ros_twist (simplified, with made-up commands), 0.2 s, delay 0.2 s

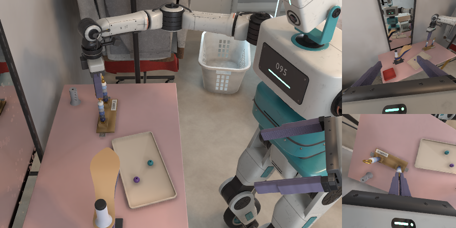R 591 -412 944, 0 0 -100, 10 99 0, 4. L 416 288 1227, 66 -57 -48, -63 -77 5, 128. Base. Camera 794 652 1774, -32 -68 -66, -91 41 1

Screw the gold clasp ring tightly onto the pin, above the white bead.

right_twist: {linear: {x: -0.001, y: 0.001, z: -0.022}, angular: {x: 0.00, y: 0.00, z: 0.00}}
right_gripper: {position: 0.000}
left_twist: {linear: {x: 0.000, y: 0.000, z: 0.000}, angular: {x: 0.00, y: 0.00, z: 0.00}}
left_gripper: {position: 0.128}
cmd_vel: {linear: {x: 0.000, y: 0.000}, angular: {z: 0.00}}
